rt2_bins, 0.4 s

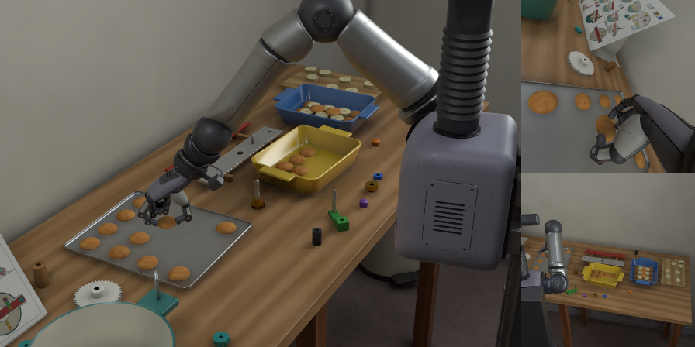R 557 -33 54, 0 0 -100, 91 41 0, 19, tips 14 17 90, 14 60 92, 6 37 57, -8 35 50. Base. Camera 17 1021 822, 27 -83 -49, -95 -30 -3

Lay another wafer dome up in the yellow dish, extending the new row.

0 102 65 153 128 128 131 203 128 128 128 128 128 128 128 128 128 128 128 128 128 128 128
